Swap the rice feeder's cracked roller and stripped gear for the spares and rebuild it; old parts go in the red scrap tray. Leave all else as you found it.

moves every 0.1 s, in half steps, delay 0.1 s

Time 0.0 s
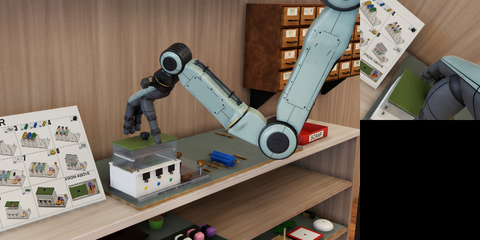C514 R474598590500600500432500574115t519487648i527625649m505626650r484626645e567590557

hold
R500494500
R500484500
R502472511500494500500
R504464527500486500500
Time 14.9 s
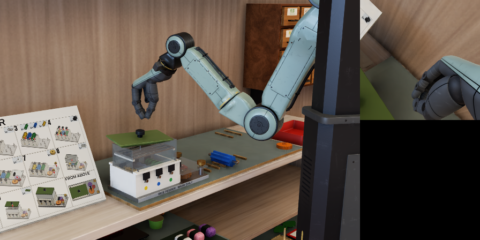C514 R474593639500600500420500559005t520545647i530566649m508570649r487549574e561586595

R498500559t500503501i500495500r500500503
Rt500505500m500495500
Rt500504500i500497500
R501500496t500505500m500496500
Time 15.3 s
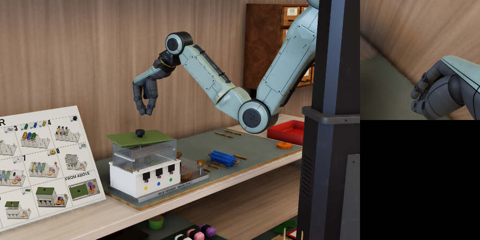C514 R473593650500600500420500559000t520545649i531563650m508567649r487548580e560585598

Rt500501500m500499500
Rt500505498i499497499m500498499r500500499
R501500496t500503498i499499499m500500499
R500496483500502500500t500493500i501509501m500509501
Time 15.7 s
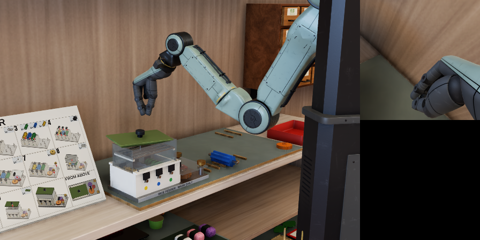C514 R473593650500600500420500560000t519549648i530561650m508563649r487548579e560585598

R498492464500504500500t500480501i501518501m500519501
R497490442500508500500t500476501i500520501m500522501r500500501
R496488422500510500500i500518499
R496486404500512500500t500492500
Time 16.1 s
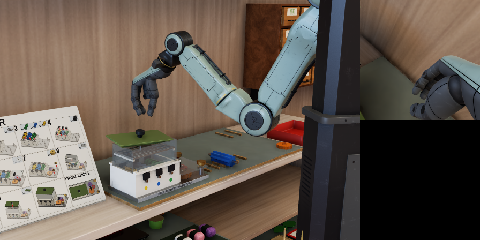C514 R473592642499600500422499562027t519532649i531577651m508580650r487548579e560586594

R495484396498512499500i500505499
R496482394498512499500m500501500
R496484402500512497500
R496486412498512499500
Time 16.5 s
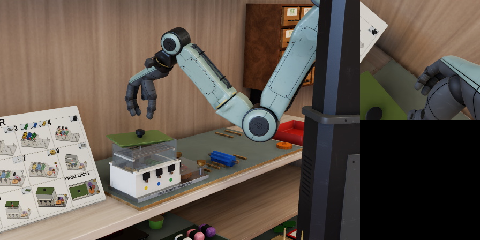C514 R472588620499600500428499570044t519524649i531588650m508587650r487548580e560587585

R496492429498508499500
R497502456498504499500
R499506480498502499500
hold
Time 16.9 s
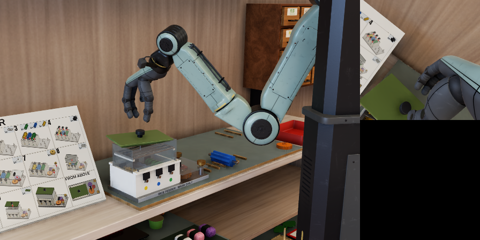C514 R471587604500600500433499574044t519524649i531588650m508588650r487548580e558587578

hold
R500500500500500500500
hold
hold
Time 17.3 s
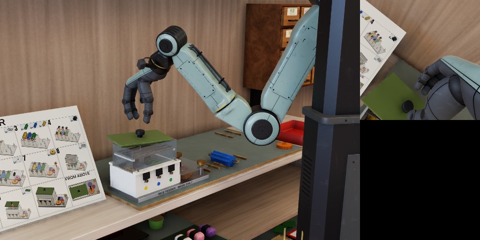C514 R471587604500600500433500575044t519524649i531588650m508588650r487548580e558587578

hold
R500514500
R500530500
R501540498500498500500
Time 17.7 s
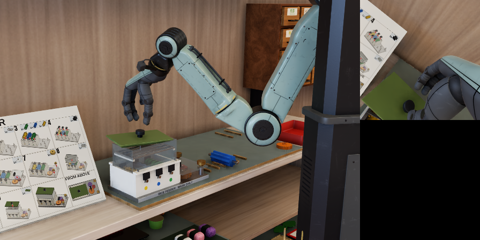C514 R471589604500600500433500574044t519524649i531588650m508588650r487548580e559588578

R500544497t500503500i500499500m500497500
R500534500t500506500i500496500m500494500
R500520500
Rt500505500i500496500m500494500
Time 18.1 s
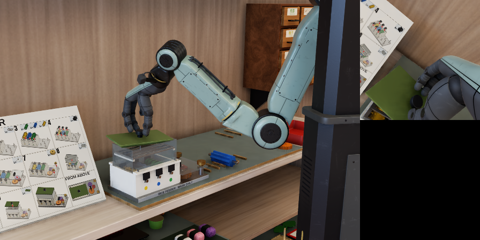C514 R471598603500600500433500574035t519529649i531584650m508583650r487548580e565590577

Rt500504500i500496500m500494500
Rt500504500i500496500m500494500
Rt500504500i500496501m500494500
Rt500505500i500496501m500494500
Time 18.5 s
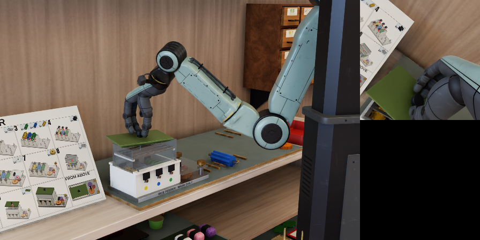C514 R471598603500600500433500574025t520534649i531580650m508576650r487548580e565590577

Rt500500499i500495500m500497500
Ri500493499m500500499
Ri500493500m500500499
Ri500494500
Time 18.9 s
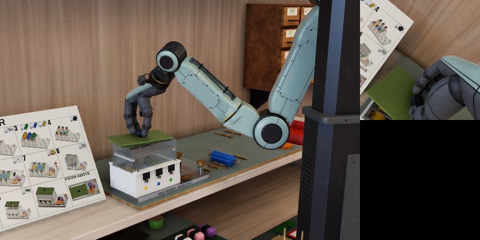C514 R471598603500600500433500574022t520533648i531574650m508575650r487548580e565590577

Rt500503500i500499499m500497499
Rt501508498i499498498m500495498r500500498
Rt501513497i499497498m499494498r500500496
R500498500t501509498i499497499m500496499
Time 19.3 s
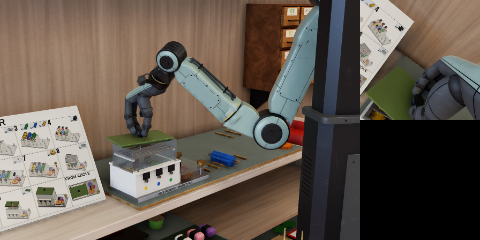C514 R471598603500600500433500574020t520534648i531572650m508573650r487548579e565590577

R500488500r500500496
R501476506r500500497
R500470524500498500500r500500497
R499468546r500501497
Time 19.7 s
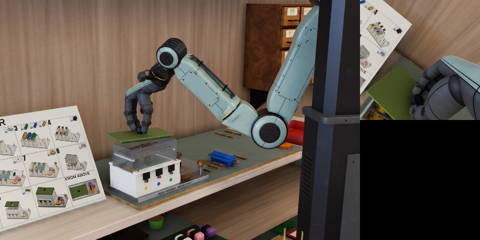C514 R471594605500600500432500573020t520534648i531573650m509573650r487548573e563589578

R500480576498496499500i499496499m499495498r500501497
R500496598500492497500t501510498i499495498m499494497r500501497
R500504608501492498500t501511497r500501497
R500504608500494500500
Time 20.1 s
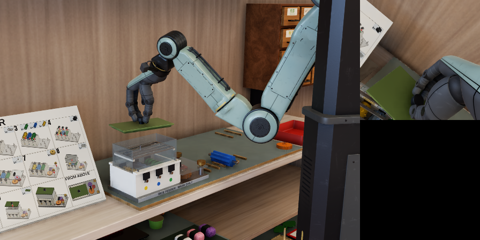C514 R471592622501600500429501571019t520534648i530572649m508573650r487550570e560587584

R501504606500494500500t500512498i499494499m500494498r500501498
R501504606500492500500r500502499
R500504605500494500500
R500502608502494501500
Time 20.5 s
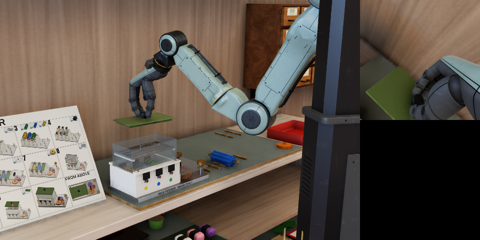C514 R471593649502600499425503566019t519535649i530572650m508573650r487552568e557584598

R500504608502492501500
R500504605502494501500
R500504605501494498500
R499510602501494498500
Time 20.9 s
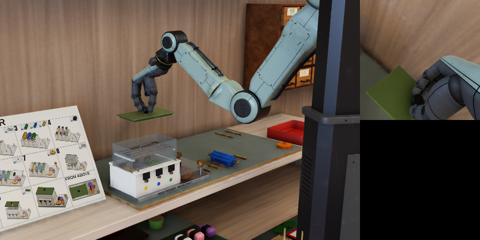C514 R471594669503600499422503563019t519535649i530572650m508573650r487552568e555580607

R500536588502494501500
R501564569502496501500
R501586540502498501500
R499600512
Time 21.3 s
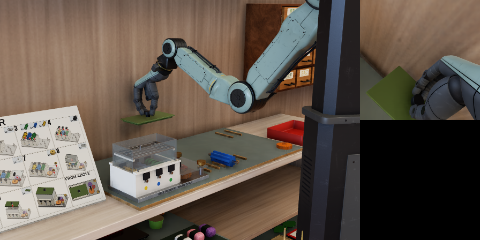C514 R471607688504600498419504559019t519535649i530572650m508573650r487552568e555575618

R500606497
R500602497
R500588497
R500568497
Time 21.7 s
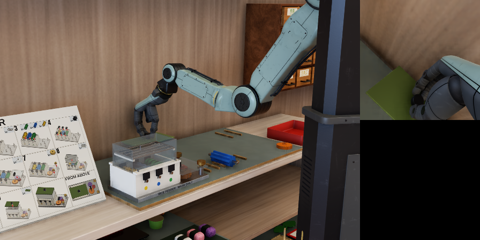C514 R471627688504600498420504559019t519535649i530572650m508573650r487552568e557577615

R501544496
R501528496t501509498i500496499m500495498
Rt500503499i500499499m500498499
Rt500499500i500501500m500501500
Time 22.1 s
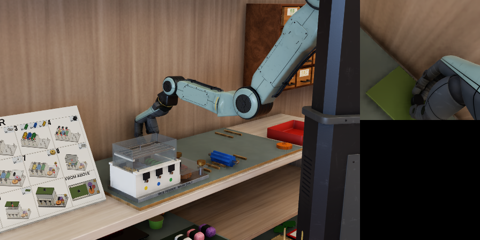C514 R471636688504600499420503559019t519534649i531572650m508573650r487552568e558578614

R500500500
Rt500499500i500501500m500501500
Ri500501500m500501500
Rt500497500i500503500m500503500
Rt500494500i500508500m500508500r500498503
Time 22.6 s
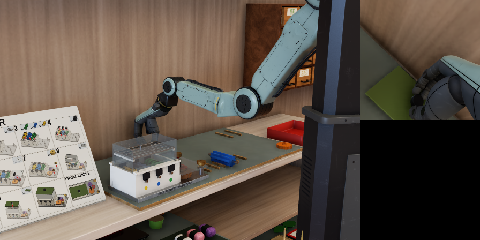C514 R471636688503600499420503559023t519532649i531574650m508575650r487552568e558578614

Rt500492500i500511500m500510500r500497507
Rt500493500i500511500m500510500r500497508
Rt500497500r500499507
Rr500499505
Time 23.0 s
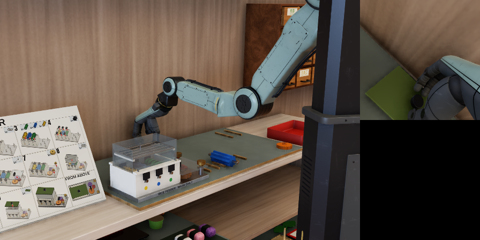C514 R471636688503600499420503559043t519524649i531586650m508586650r487549575e558578614

Rr500500503
hold
Rr500500501
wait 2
R500488500
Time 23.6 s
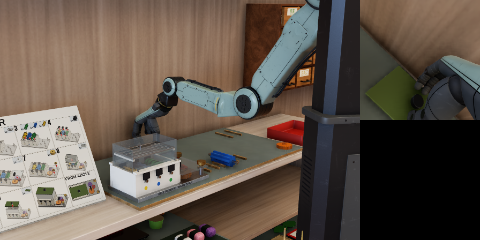C514 R471636688503600499420503559045t519524649i531588650m508588650r487548580e558578614

R500472500
R500454500
R500438500
R500416500
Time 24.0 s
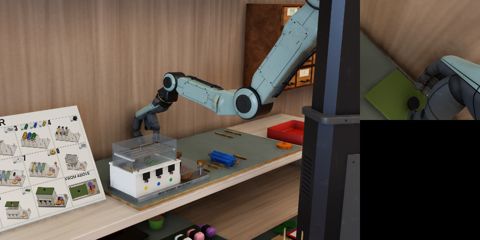C514 R471630688503600499420503559045t519524649i531588650m508588650r487548580e558578614

R500402497t501499500i500501500m500501500
R501400481t501496500i500505500m500505500
R501410460500502500500t500492500i500508500m500508500
R503438429500504500500t500490500i500510500m500510500
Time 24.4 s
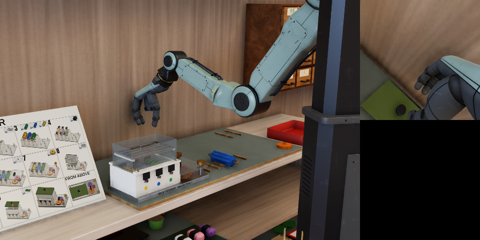C514 R471610686503600500420502559048t520523649i531590650m508590650r487548580e556577615

R503464405498504499500t500489500i500510500m500510500
R504482393498504499500t500489500i500510500m500510500
R502488392498506499500t500489500i500511500m500511500
R504490393497506500500t500489500i500511500m500511500
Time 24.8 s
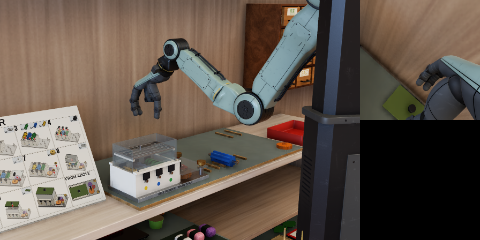C514 R472600667502600500422501562074t519510649i531603650m508603650r487548580e558582606

R505490391497506500500t500489500i500511500m500511500
R505490391500506500500t500489500i500510500m500511500
R504490390500504500500t500490499i500509500m500510500
R504490390498504499500
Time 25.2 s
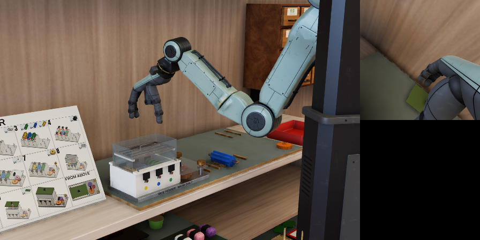C514 R473597644501600501425500566103t519495649i531618650m508617650r487548580e562587593

R505490391498506499500i500503499m500503499
R504490390498506499500
R504492393497504500500i500501500
R503494402497504500500
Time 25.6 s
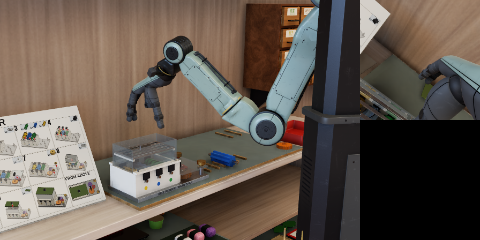C514 R475595617500600501428500570115t519489648i531623649m508623650r487548580e566590581

R504502417498504499500
R502512448
R500520478
R499516494
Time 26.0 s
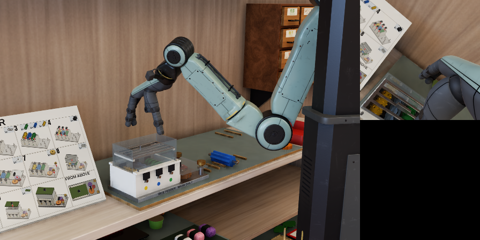C514 R475595603500600501430500571115t519489648i531624650m508623650r487548580e567591577

hold
hold
R501500498
hold
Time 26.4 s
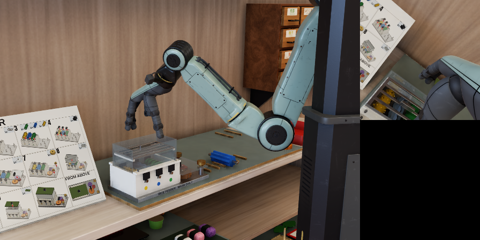C514 R475597602500600500430500571115t519489648i531624650m508623650r487548580e568591577

hold
hold
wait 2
R500512500
R499526502
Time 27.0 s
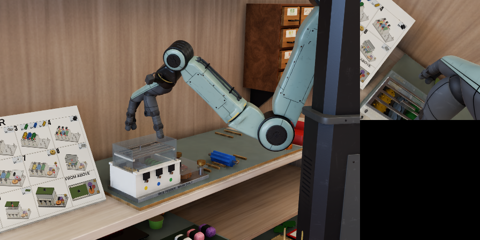C514 R475597602500600500430500571115t519489648i531624650m508623650r487548580e568591577

R500538500
R500542500
R500532500
R500518500
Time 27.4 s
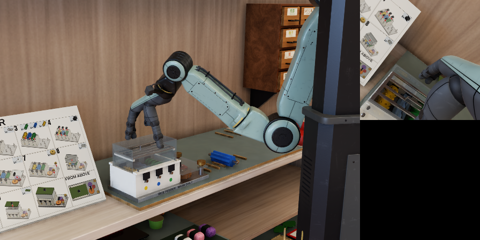C514 R475606602501600500430501571115t519489648i531624650m508623650r487548580e573592577

hold
hold
hold
Rt500506500i500496500m500496500
Rt500507500i500495500m500494500
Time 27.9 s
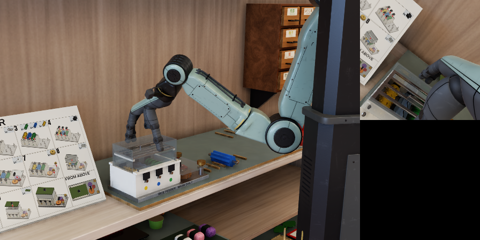C514 R475607602500600500430500571112t519491648i531622650m508623649r487548580e574593576

Rt500506500i500496500m500494500
Rt500506500i500496500m500494500
Rt500507500i500495500m500494500
Rt500503500m500494500
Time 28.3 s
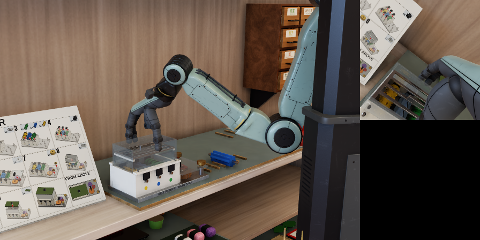C514 R475607602500600500430500571097t519499648i531615650m508614649r487548580e574593576

Rt500501501i500496500m500495501
Rt500504500i499500500m500499500
Rt500515501i499496501m500496500r500500498
Rt501525500i499491501m500491499r500500496
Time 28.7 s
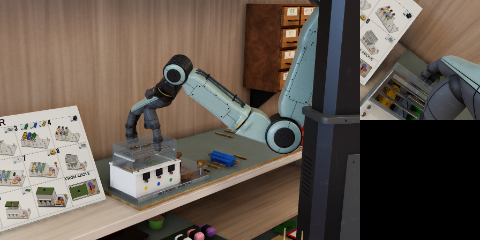C514 R475607602500600500430500571095t520499648i531614650m508613650r487548580e574593576

Rt501531499i500487501m500486499
Rr500500496
Ri499487501r500500497
Ri499487501r500500497
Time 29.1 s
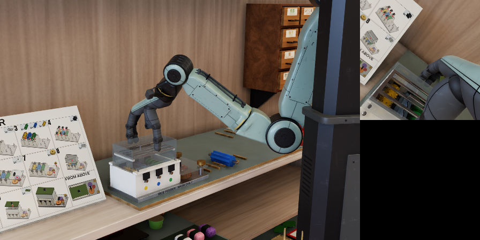C514 R475607602500600500430500571092t520501648i531613650m508613650r487548574e574593576

Rr500501497
hold
Rr500501497
hold
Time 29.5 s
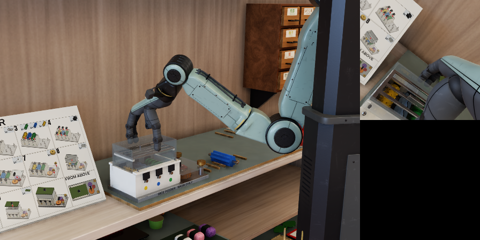C514 R475607602500600500430500571092t520501648i530613650m508613650r487549571e574593576

Rr500501497
R499496502
R500486500
R498470503r500501499
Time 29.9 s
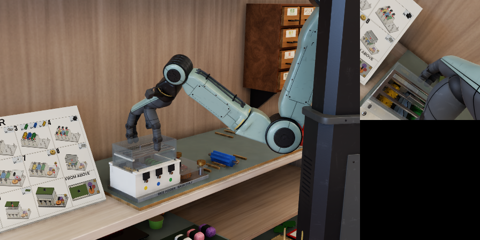C514 R475606602500600500430501571092t520502648i530613650m508613650r487550568e573592576

R494452508
R483446525
R462466551
R447488573
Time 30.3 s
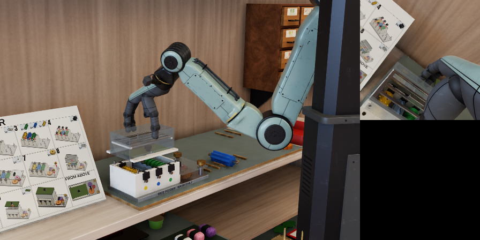C514 R472598606500600500430500571092t520502648i530613650m508613650r487551567e568591578

R441498581
R440498582
R441498584
R443500582
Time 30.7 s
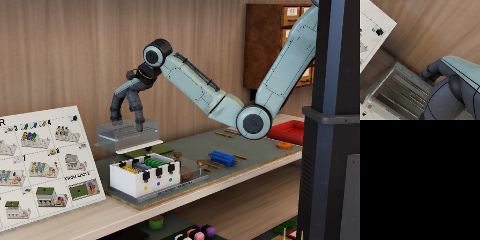C514 R459598624501600499430502571092t520502648i530613650m508613650r487551567e555585585

R441504581
R446518574
R460548557
R475576536
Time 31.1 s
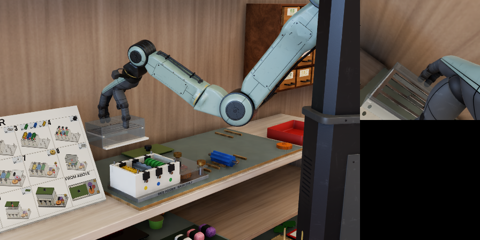C514 R446604642502600499430502571092t520502648i530613650m508613650r487551567e544577595

R490588515
R499584502
R502570497
R501552496
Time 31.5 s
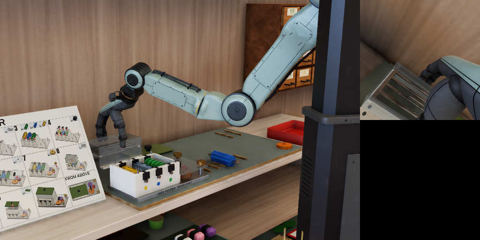C514 R445620644501600499430501571092t520502648i530613650m508613650r487551567e546579595

R500534497
R501522498t500517501i500492501m500491500
Rt500503500i500499500m500498500
Rt500499500i500501500m500501500
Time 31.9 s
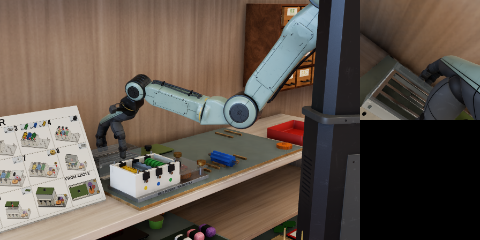C514 R444628644500600500430500571093t520501648i531613650m509613650r487551567e548580594

hold
Ri500501500m500501500
Rt501500500i500501500m500501500
Rt500497500i500504500m500504500
Rt500490500i500504501m500507500r500498505
Rt500489499i500508499m500509500r500499506
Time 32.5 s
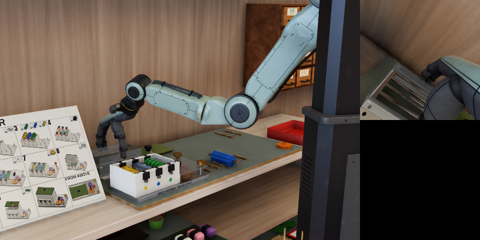C514 R444627644500600500430500571099t520498648i531617650m509616650r487551567e548580594

Rt500493499i500506499r500499506
Rt500498500m500502500r500499507
Ri500501500r500499506
Ri500498500
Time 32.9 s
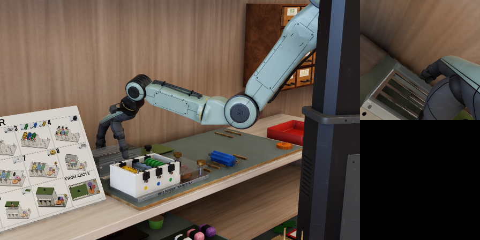C514 R444627644500600500430500571115t519488648i531625649m509624650r487549575e548580594

Rr500500502
Rt500501500
Ri500501500
hold
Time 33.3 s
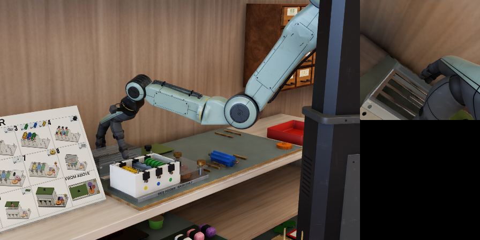C514 R445627644500600500430500571115t519488648i531623649m509624650r487549579e548580594

R500494500
R500484500
R500470500
R500454500
